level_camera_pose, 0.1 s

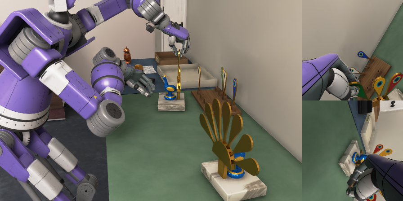R -22 442 1216, 68 64 -36, 34 16 93, 4, tips 15 37 124, 21 56 125, 4 56 125, -12 57 122. L 110 297 1290, 7 93 37, -100 5 8, 0, tips 15 -38 124, 25 -51 126, 6 -54 125, -10 -42 56. Base. Camera 1371, -1 36 93, 100 2 0
R495611554568564464534516593004t500500500i500500500m500500500r500500500 L527574572507593537400505508000t500500500i500500500m500500500r500500500 B500500500

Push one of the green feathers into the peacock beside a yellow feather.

R495611554568564464534516593005i501500501m500501500 L528575573508593537400506507000t502489496i498506498m499505497
